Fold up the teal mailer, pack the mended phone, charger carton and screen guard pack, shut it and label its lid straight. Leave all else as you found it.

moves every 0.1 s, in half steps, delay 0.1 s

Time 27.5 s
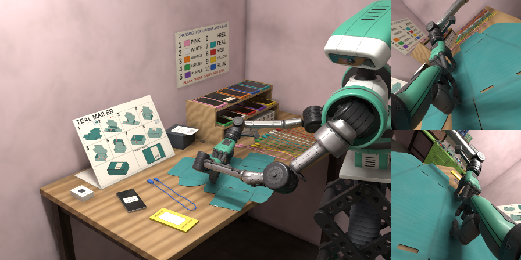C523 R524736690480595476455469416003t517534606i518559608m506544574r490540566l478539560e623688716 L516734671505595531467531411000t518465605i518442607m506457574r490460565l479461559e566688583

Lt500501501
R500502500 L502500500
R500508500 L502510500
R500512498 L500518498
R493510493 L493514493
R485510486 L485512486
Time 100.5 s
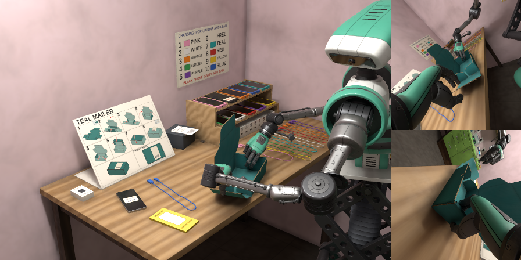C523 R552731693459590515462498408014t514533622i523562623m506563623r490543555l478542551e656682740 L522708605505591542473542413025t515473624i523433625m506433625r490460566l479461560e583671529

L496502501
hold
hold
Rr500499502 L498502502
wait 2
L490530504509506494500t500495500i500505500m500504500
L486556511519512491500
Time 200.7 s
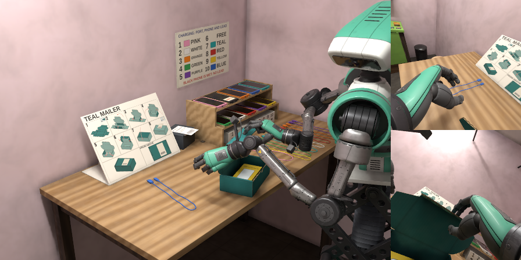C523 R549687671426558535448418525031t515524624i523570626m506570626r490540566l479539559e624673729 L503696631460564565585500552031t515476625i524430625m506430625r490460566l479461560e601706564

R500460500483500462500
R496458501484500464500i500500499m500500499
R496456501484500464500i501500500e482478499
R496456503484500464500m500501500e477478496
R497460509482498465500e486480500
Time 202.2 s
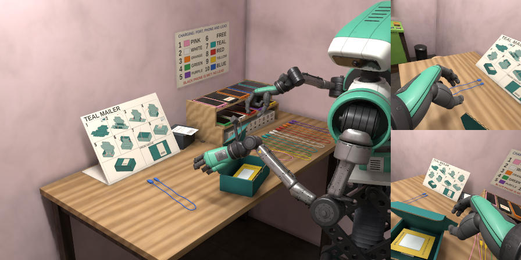C523 R555674700462589474419481556031t515524624i524569626m506570625r490540566l479539559e660662748 L503696631460564565585500552031t515476625i524430625m506430625r490460566l479461560e601707564

R502520546477534506500
R502520544479534508500
R504520546479534506500
R504520544479534506500
R504520546479534506500
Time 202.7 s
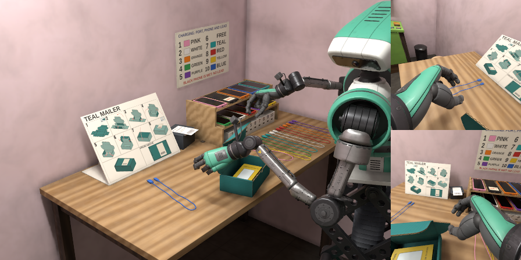C523 R556678712448581471440491580031t515524624i524569626m506570625r490540566l479539559e668662748 L503696631460564565585500552031t515476625i524430625m506430625r490460566l479461560e601707564

R501524542479534508500
R495530539481536509500
R484540535486536511500e492530489
R473552529490538514500e479548481
R466562524493538515500
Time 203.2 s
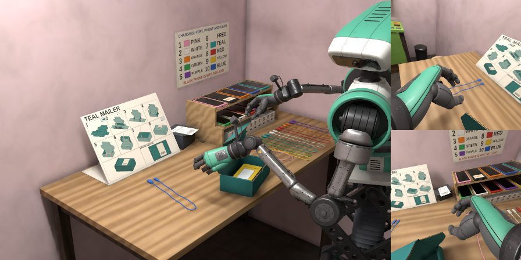C523 R553687722433571478468499595031t515524624i524569626m506570625r490540566l479539559e668667746 L503696631460564565585500552031t515476625i524430625m506430625r490460566l479461560e601707564

R461568521495538517500
R468556516496530513500
R483530507
hold
hold
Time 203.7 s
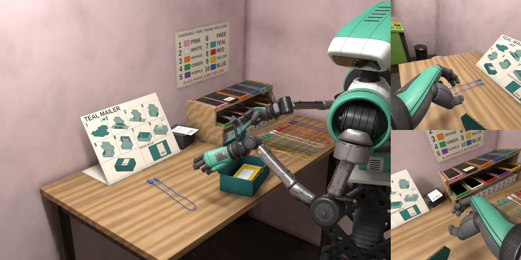C523 R546697725424564490487500599031t515524624i524569626m506570625r490540566l479539559e663678740 L503696631460564565585500552031t515476625i524430625m506430625r490460566l479461560e601707564

hold
R492520487 L508520511500498500500
R486538476 L516538522
R492538467 L524536522
R505520469 L529518515
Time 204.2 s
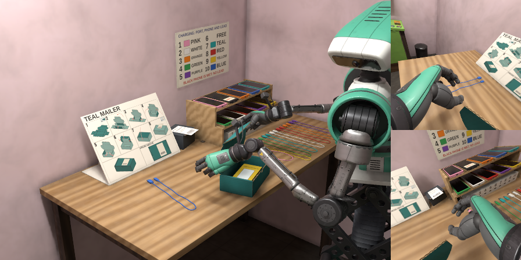C523 R545703721424564490487500599031t515524624i524569626m506570625r490540566l479539559e661682737 L505701634460564565585500553031t515476625i524430625m506430625r490460566l479461560e605708565

R515508469 L533506504
R522504472 L536502500
R525504469t500497501e508500501 L537502502
R523504468t501493501 L538502506t500506500
R516502465t501491502 L537502512t501508500
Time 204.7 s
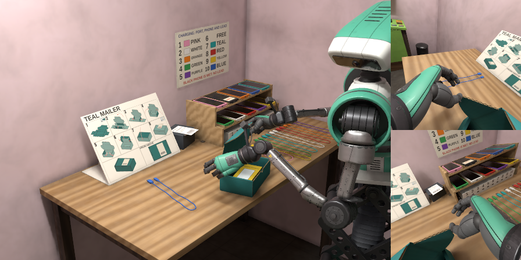C523 R550704715424564490487500599025t514530623i524569626m506570625r490540566l479539559e663683736 L514702634459564565585500553025t514470624i524430625m506430625r490460566l479461560e611709563

R510504462t501490502 L536502518t501510500
R503502461t501490501 L532502523t502509500
R501502461 L529504525t502508501e512502508
R497500462t501495500 L525502528e498500502
R495500468 L519500525e494500501
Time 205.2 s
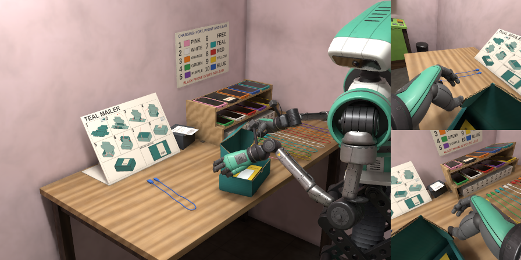C523 R551704706424564490486500599034t515521625i524569626m506570625r490540566l479539559e660687732 L521702639460564565585500553035t515480624i524430625m506430625r490460566l479461560e615709564

R499498496t501498500 L502498502t501501500e493498493
R511494527t501499500 L485494474t501500500e493496483
R526488542t501500500 L484488454t501499500e497494470
R535482537t500498500i500504500m500503500 L493480450t501502500i500497500m500497500e500492465
R541478515500498498500 L515476459500502498500t500503500
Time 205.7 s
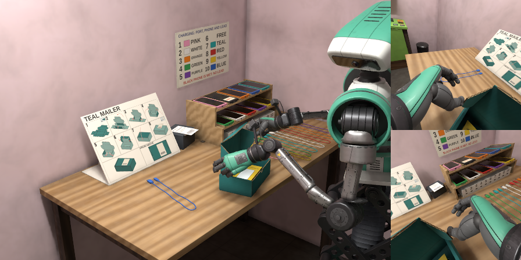C523 R555702710424564490486500599036t516520625i524570626m506571625r490540566l479539559e665683736 L520700633460564565585500553035t516480624i524430625m506429625r490460566l479461560e614708559

R543474491501496496500t499499500 L534474472495504497500t500502500i500497500
R539478469503494491500t499501500 L547478490493506495500t499499500
R532480462503492491500 L549480502493508495500
R518490473 L534488506t499498500
R506496489t500501500
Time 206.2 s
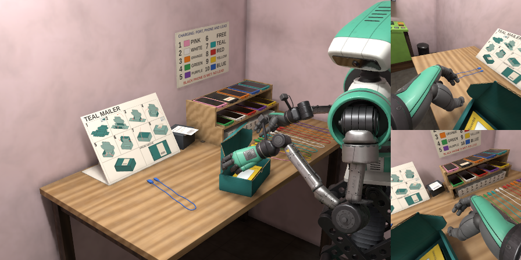C523 R564697705428568487482500598038t515520625i524573626m506573625r490540566l479539559e668681738 L530695630464568564587499549039t515480624i524427625m506427625r490460566l479461560e617708556

R500500498
hold
hold
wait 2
R500500498 L502498498
hold
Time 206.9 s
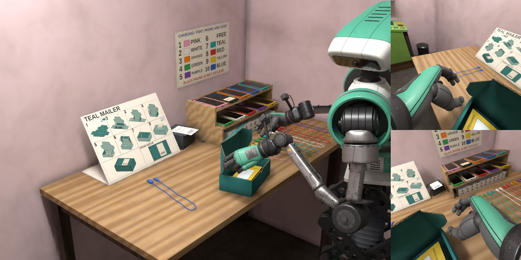C523 R564697704428568487482500598038t515521625i524573626m506573625r490540566l479539559e668681737 L530695630465568564587499549038t515480624i524427625m506427625r490460566l479461560e617708556

hold
R500500500
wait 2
R477496508499486496500e492480514 L476496514496516501500
R453492512501476492500t500503500i500496500m500497500e485474519 L456494530494528499500t500498500i500502500m500502500
R444492508503478491500t500506500i500494500m500495500e469488507 L452494541491526497500t500496500i500504500m500504500
